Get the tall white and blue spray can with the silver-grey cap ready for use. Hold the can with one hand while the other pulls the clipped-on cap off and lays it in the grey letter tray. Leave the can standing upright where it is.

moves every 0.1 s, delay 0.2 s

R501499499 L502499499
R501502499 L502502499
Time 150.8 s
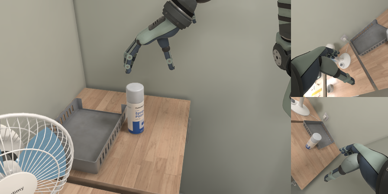C532 R534554472500600500400500500081t513490603i518589604m503590605r489590602e601506427 L503556377500600499600500500081t513510603i518411604m503411605r489410602e593509344

R502508499e499509500 L501508499e498509501
R502515499e499517500 L501516499e498518501
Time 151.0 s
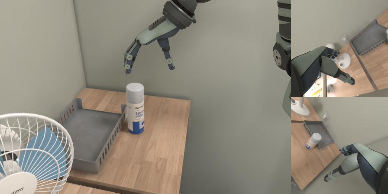C532 R534554472500600500400500500081t513490603i518589604m503590605r489590602e601506427 L503556377500600499600500500081t513510603i518411604m503411605r489410602e593509344

R501522499e498523500 L501523499e498523500
R501525499e497523499 L501525499e498523499
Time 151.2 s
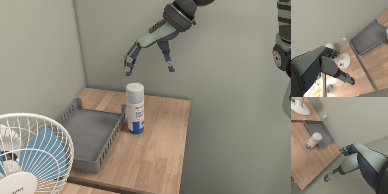C532 R534558472500600500400500501081t513490603i518589604m503590605r489590602e601509427 L503560376500600499600500500081t513510603i518411604m503411605r489410602e593512344

R501525499e498522499 L501525499e498523499
R501521499e499521500 L502521499e498522500
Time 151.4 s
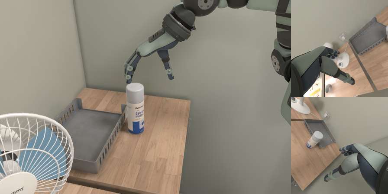C532 R534563472500600500400500501081t513490603i518589604m503590605r489590602e601514426 L503565376500600499600500500081t513510603i518411604m503411605r489410602e593517344

R502520499e499521501 L502520499e498522501
R502519499e499521501 L502519499e498522501
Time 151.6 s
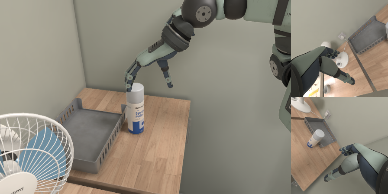C532 R534568472500600500400500501081t513490603i518589604m503590605r489590602e601518426 L503570376500600499600500500081t513510603i518411604m503411605r489410602e593521344

R502519499e499522501 L501519499e498522501
R501519499e499521501 L501519499e498522501
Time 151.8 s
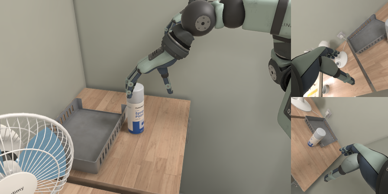C532 R534572472500600500400500501081t513490603i518589604m503590605r489590602e601523426 L503575376500600499600500500081t513510603i518411604m503411605r489410602e593526344

R501516500e500521502 L501516499e499522502
R501508500e501515503 L501508500e499516502
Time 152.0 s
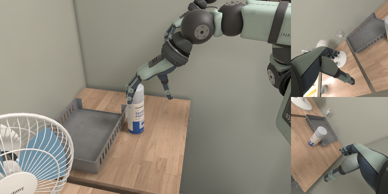C532 R534577472500600500400500501081t513490603i518589604m503590605r489590602e601527426 L503579376500600499600500500081t513510603i518411604m503411605r489410602e593530344

hold
hold
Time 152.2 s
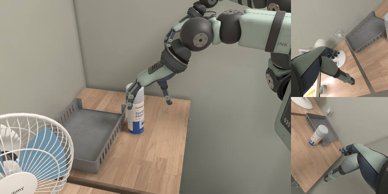C532 R534579472501600500400501501081t513490603i518589604m503590605r489590602e601531427 L503581376500600499600500500081t513510603i518411604m503411605r489410602e593534344

L502500499
hold
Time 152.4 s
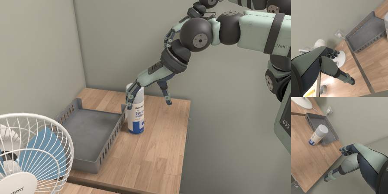C532 R534579472500600500400500500081t513490603i518589604m503590605r489590602e601531427 L503581377500600499600500500081t513510603i518411604m503411605r489410602e593534344

hold
R497501497498501501500 L501505503504498501500
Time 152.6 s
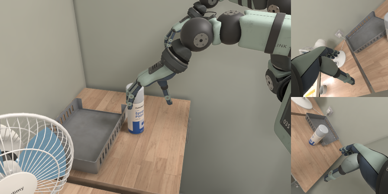C532 R534579472500600500400500500081t513490603i518589604m503590605r489590602e601531427 L503581377500600499600500500081t513510603i518411604m503411605r489410602e593534344

R492503494496503501500 L501511509508496503500
R487505490494505502500 L501517516513494505500
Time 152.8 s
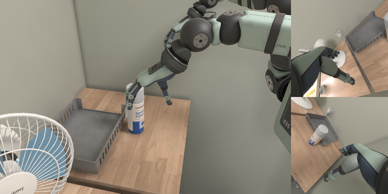C532 R534579472500600499400500501081t513490603i518589604m503590605r489590602e601531427 L503582377499600501600501501081t513510603i518411604m503411605r489410602e593534344

R483507488492507502500 L501522520516493505500
R480507487491507502500 L501524522517492506500
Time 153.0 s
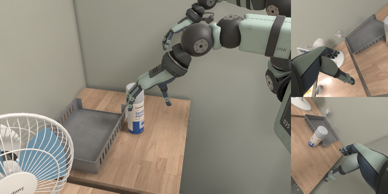C532 R530581470498600493400499506081t513490603i518589604m503590605r489590602e600531427 L503586382495599513600504507081t513510603i518411604m503411605r489410602e592534341

R480507488491507502500 L501524523517492506500
R481506489491507503500 L501525524518492506500
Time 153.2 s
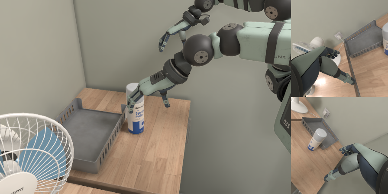C532 R526582467497599488400498510081t513490603i518589604m503590605r489590602e598532427 L503590386491597522599506511081t513510603i518411604m503411605r489410602e590535338

R481506488491507503500 L502525523518492506500
R480506488491507503500 L502526523517492506500
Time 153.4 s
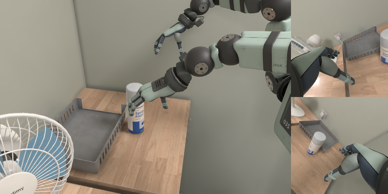C532 R522583465495598482401497515081t513490603i518589604m503590605r489590602e597532428 L503595392486593533598509518081t513510603i518411604m503411605r489410602e588536336

R480506488491506503500 L502526523517492506500
R480506488491506503500 L502526523517492506500
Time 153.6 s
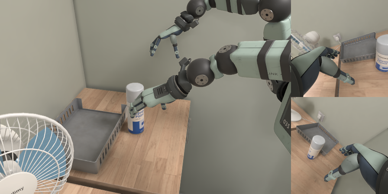C532 R517585462492597476402497520081t513490603i518589604m503590605r489590602e595533428 L503601397480588544596510525081t513510603i518411604m503411605r489410602e585538336

R481507488491507502500 L502526523518491506500
R481507488491507502500 L502526524518491506500
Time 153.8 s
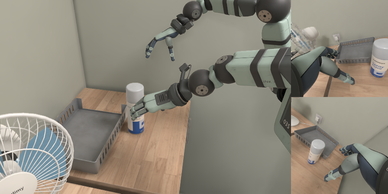C532 R511586459488594468404496526081t513490603i518589604m503590605r489590602e594534429 L503608404472578555594510533081t513510603i518411604m503411605r489410602e582541338

R481506488491507503500 L502526524517492506500
R481507487491507503500 L501526524517492506500
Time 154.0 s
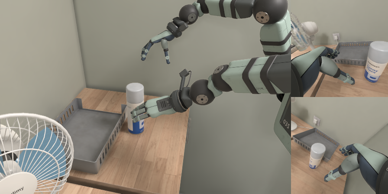C532 R507588457485592463405497531081t513490603i518589604m503590605r489590602e592535429 L503613409465569563591509541081t513510603i518411604m503411605r489410602e578544341

R481508487491507503500 L500525524517492506500
R483508487491507502500e488508498 L500524523518492507500
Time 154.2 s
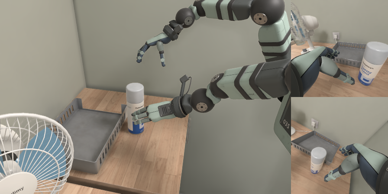C532 R504589455482589459406497535081t513490603i518589604m503590605r489590602e590536429 L503617413461562567589508545081t513510603i518411604m503411605r489410602e574549346

R485509488491507502500 L499523522518492507500e482537525
R489510489492506502500 L498518519515492505500e481539516
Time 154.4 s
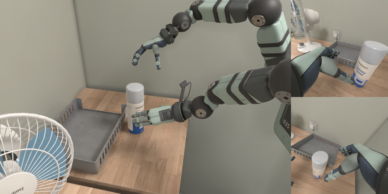C532 R500591452478586454408498540081t513490603i518589604m503590605r489590602e588537429 L502622418454551572586505551081t513510603i518411604m503411605r489410602e571555352

R494509491494505502500 L496513515512494504500e483536508
R498505494496503502500 L497507508508496503500e489524504
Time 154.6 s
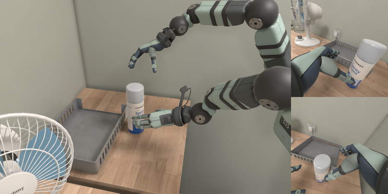C532 R496594450474582449411500545081t513490603i518589604m503590605r489590602e587538428 L501626424447539575582501557081t513510603i518411604m503411605r489410602e567563356

Le495511501
hold
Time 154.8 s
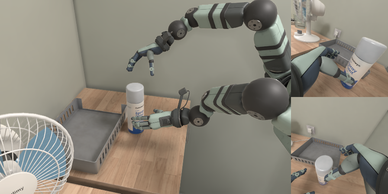C532 R495595449473581448412500547081t513490603i518589604m503590605r489590602e586539428 L500628426445535576581500559081t513510603i518411604m503411605r489410602e564569357

hold
R501499499 L501500499
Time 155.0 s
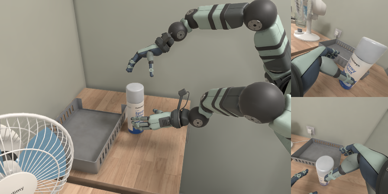C532 R495595449472581448412500547081t513490603i518589604m503590605r489590602e586539428 L500627426445534576581500559081t513510603i518411604m503411605r489410602e564569357

hold
hold
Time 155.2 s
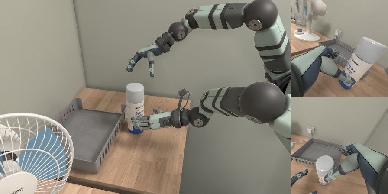C532 R495595449472581448412500547081t513490603i518589604m503590605r489590602e586539428 L500627426445534576581500559081t513510603i518411604m503411605r489410602e564569357

R501499498 L501499498
hold
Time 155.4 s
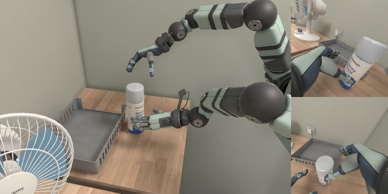C532 R495595449472581448412500547081t513490603i518589604m503590605r489590602e586539428 L500628426445534576581500559081t513510603i518411604m503411605r489410602e564570357

R502498498
hold
hold
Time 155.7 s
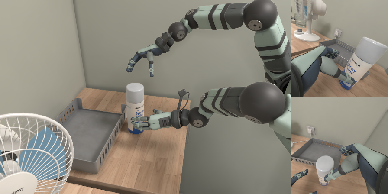C532 R495595448472581448412500547081t513490603i518589604m503590605r489590602e586539427 L500627426445534576581500559081t513510603i518411604m503411605r489410602e564569356

R497513491 L493505512e496515505
R492526482e492507497 L484510525e493530511
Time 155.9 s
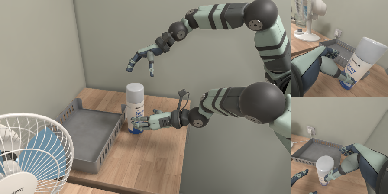C532 R496594448472581448412500547081t513490603i518589604m503590605r489590602e586539427 L500627426445534576581500559081t513510603i518411604m503411605r489410602e564569356

R490531479e493505502 L480513529e493536514
R491527482e495502506 L482511525e496533513
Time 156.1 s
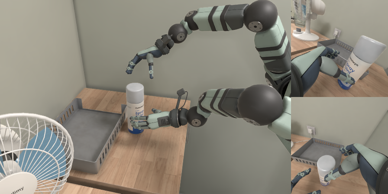C532 R493601444472581448412500547081t513490603i518589604m503590605r489590602e585540426 L496630433445534576581500559081t513510603i518411604m503411605r489410602e563575359

R495520486e495503505 L488508519e498526511
R498512490e495503503 L493505512e500518509
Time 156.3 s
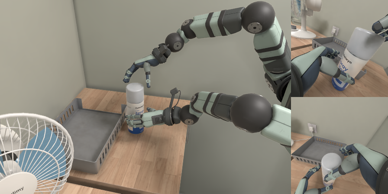C532 R491607441473581448412500547081t513490603i518589604m503590605r489590602e584540427 L492633438445534576581500559081t513510603i518411604m503411605r489410602e562582361

R501505494 L497502505
hold
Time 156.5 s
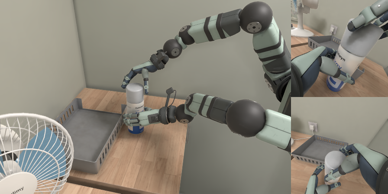C532 R491609439472581448412500547081t513490603i518589604m503590605r489590602e584541428 L491633440445534576581500559081t513510603i518411604m503411605r489410602e562586363

hold
hold
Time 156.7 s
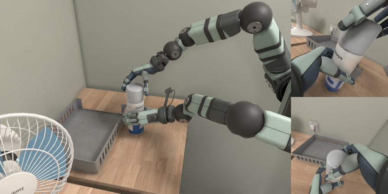C532 R491610439472581448412500547081t513490603i518589604m503590605r489590602e583541428 L490634440445534576581500559081t513511603i518411604m503411605r489410602e562586364

hold
hold
R501498500 L502498498
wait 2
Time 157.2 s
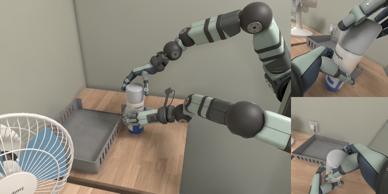C532 R491609439472581448412500547081t513490603i518589604m503590605r489590602e583541428 L491634440445534576581500559081t513511603i518411604m503411605r489410602e562586364

hold
Rt500503501i500497501m500497500r500497500 Lt500497501i500503501m500503500r500504500
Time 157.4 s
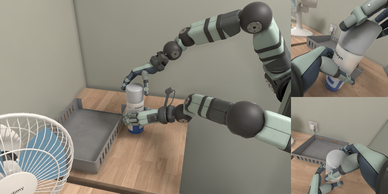C532 R491609439472581448412500547081t513491604i518588605m503588605r489588602e583541428 L491633440445534576581500559081t513510604i518412605m503412605r490412602e562586364

Rt500505501i500495501m500495500r500495500 Lt500495501i500505501m500505500r500505500
Rm500495500r500495500 Lm500505500r500505500
Rt500504500i500495500m500495500r500495500 Lt500501500i500505500m500505500r500505500
Rt500505500i500495500m500495500r500495500 Li500505500m500505500r500505500
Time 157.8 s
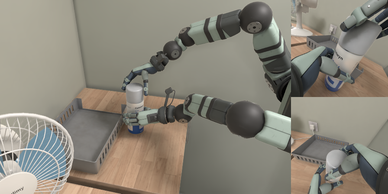C532 R491609439472581448412500547078t513494604i518584605m503585605r490585602e583541428 L491633440445534576581500559079t513507604i518416605m503415605r490415602e562586364

Rt500505500i500495500m500495500r500495500 Li500505500m500505500r500505500
Rt500506500i500495500m500495500r500495500 Li500505500m500505500r500505500
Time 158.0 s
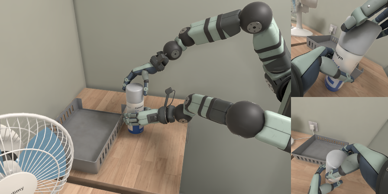C532 R491609439472581448412500547073t513496604i518581605m503583605r490583602e583541428 L491633440445534576581500559078t513509604i518419605m503417605r490418602e562586364

Rt500505500i500495500m500495500r500495500 Li500505500m500505500r500505500
Rt500506500i500501500m500495500r500495500 Li500505500m500505500r500505500
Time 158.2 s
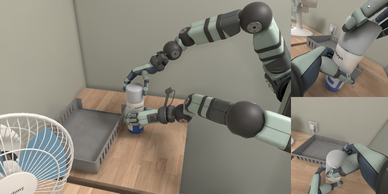C532 R491609439472581448412500547067t513500604i518579605m503580605r490580602e583541428 L491633440445534576581500559076t513510603i518422605m503420605r490420602e562586364

Rt500502500i500499500m500499500r500495500 L502499499i500505500m500505500r500505500
Rt501518500i500490501m500496500 Li500505500m500505500r500505500
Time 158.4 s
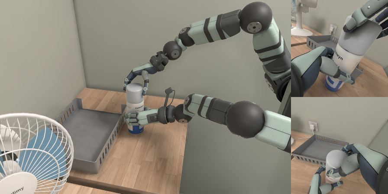C532 R490609439472581448412500547065t513501604i518579605m503578605r490576602e583541428 L491634440445534576581500559072t513510603i518425605m503424605r490424602e562586364

Rt502535496i499480500m500491500 Li500505500m500505500r500505500
Rt503546490i499475498m500487499r500494500 Lt500489503i500503500m500502500r500505500
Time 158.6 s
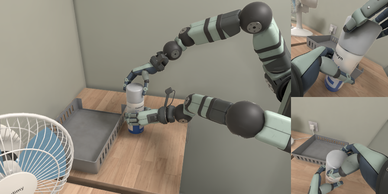C532 R491609439472581448412500547064t513501604i518577605m503578605r490575602e583541428 L491633440445534576581500559071t513510603i518427605m503426605r490426602e562586364

Rr500493500 Lt500471503i500511499m500505499r500503500
Rt503544489i499474497m501486498 Lt501455500i500520497m500509498r500505500
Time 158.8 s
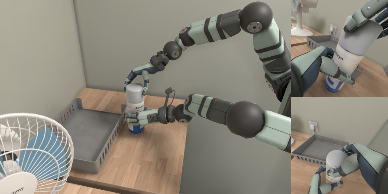C532 R491609439472581448412500547061t513503605i518576606m503578605r489574602e583541428 L491633440445534576581500559069t513509604i518428605m503427605r490428602e562586364

Lt502452497i499525496m500513498r500507500
R502498499 L501500499t502458496i499527495m500515497
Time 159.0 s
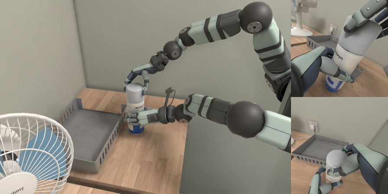C532 R491609439472581448412500547061t513504605i518577605m503578605r489574602e583541428 L491633440445534576581500559063t513502605i518427605m503426605r489426602e562586364

R502496499 L500502499e498506499
R501493499 L500504498e497508497
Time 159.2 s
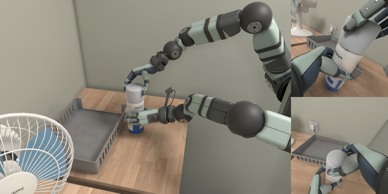C532 R491609439472581448412500547061t514504605i518577605m503578605r489574602e583541428 L491633440445534576581500559061t513500605i518427605m503426605r489426602e562586364

R501492499 L501506498e497509497
R501490499 L501507498e497509497
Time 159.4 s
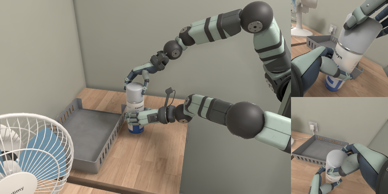C532 R491608439472581448412500547061t514504605i517577605m503577605r489574602e584540428 L491634440444533576581501559061t514500605i518427605m503426605r489426602e561587363

R500488499t500544489r501493500 L501507499e498508497
R500485499 Lt498460496e498507498
